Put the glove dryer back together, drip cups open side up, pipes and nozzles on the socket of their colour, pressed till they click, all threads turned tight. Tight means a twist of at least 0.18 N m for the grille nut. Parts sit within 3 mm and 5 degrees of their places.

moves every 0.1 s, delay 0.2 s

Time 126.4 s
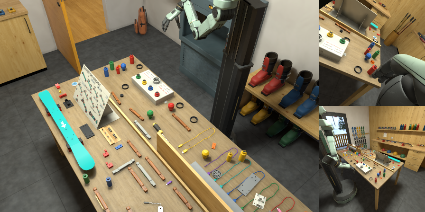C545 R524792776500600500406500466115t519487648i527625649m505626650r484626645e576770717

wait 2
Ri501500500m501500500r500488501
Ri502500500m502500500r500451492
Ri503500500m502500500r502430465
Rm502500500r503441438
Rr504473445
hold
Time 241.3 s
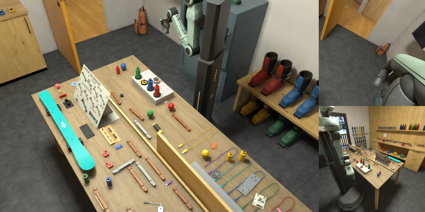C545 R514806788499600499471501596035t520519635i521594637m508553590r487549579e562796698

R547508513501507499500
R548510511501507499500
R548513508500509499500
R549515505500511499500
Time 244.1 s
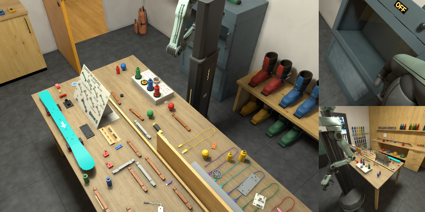C545 R587835785500600500552500585035t520519635i521594637m508553590r487549579e522788690

B532498440
B533498438
B534498435
R500500500500501500500 B534498434
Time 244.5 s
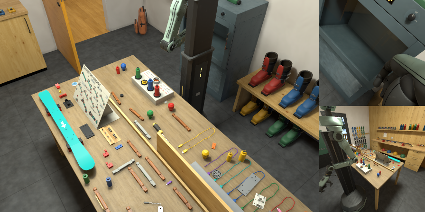C545 R592835790500600500567500574035t520519635i521594637m508553590r487549579e511788709

B535497433
B535497433
B534497436
B533498438
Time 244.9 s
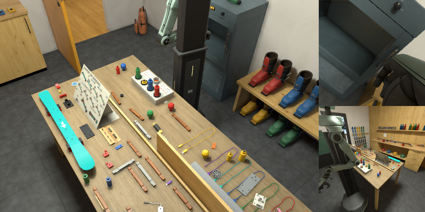C545 R600835794500600501582500557035t520519635i521594637m508553590r487549579e503788732

B533498440
B532498441
B529498444
B527498448
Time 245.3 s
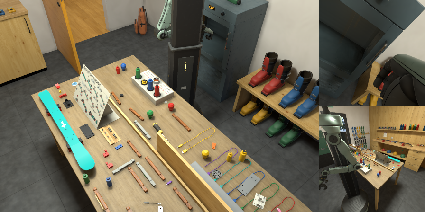C545 R607835797500600500591500540035t520519635i521594637m508553590r487549579e500788754

B525498453
B522498459
B520499464
R500500500 B517499469
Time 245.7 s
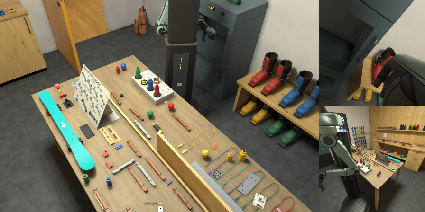C545 R613835798500600500597500526035t520519635i521594637m508553590r487549579e500788772

B514499473
B510499479
B507499486
R500499500500499500500 B503499492
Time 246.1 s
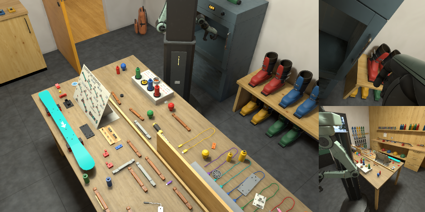C545 R616835798500600500598500518035t520519635i521594637m508553590r487549579e502788781

hold
hold
R500500499
hold
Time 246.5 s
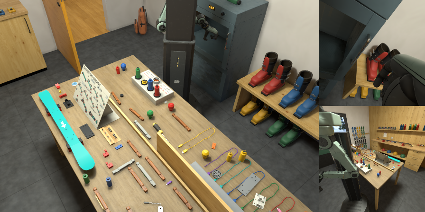C545 R617835798500600500598500518035t520519635i521594637m508553590r487549579e502788783

hold
hold
B501500501
B502500503
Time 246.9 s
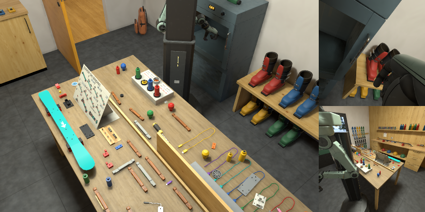C545 R617835798500600500598500517035t520519635i521594637m508553590r487549579e502788783

B504500506
B507500509
B509500513
B511500516
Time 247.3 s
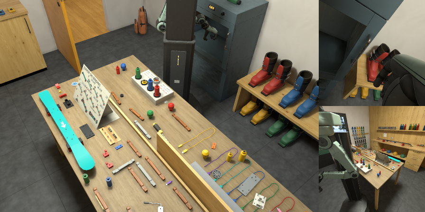C545 R616835800500600500598500518035t520519635i521594637m508553590r487549579e502788784

B513500519
B516500522
B518501524
R500500501 B520501528
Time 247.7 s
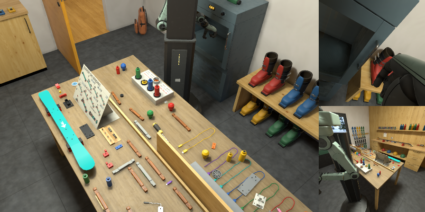C545 R615835811500600500597500524035t520519635i521594637m508553590r487549579e502788788

B522501530
B525501532
B527501535
B528501538
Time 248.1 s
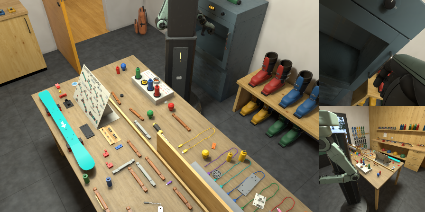C545 R612835826500600500595500531035t520519635i521594637m508553590r487549579e501788794

B530502541
B533502544
B535502544
R499500501 B536502545
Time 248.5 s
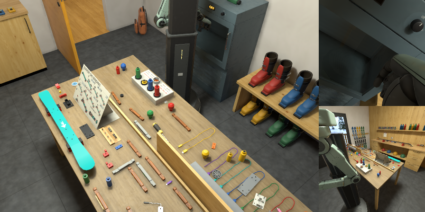C545 R603835850500600500590500544035t520519635i521594637m508553590r487549579e498788803

B538502547
B540503549
B541503551
B542503551
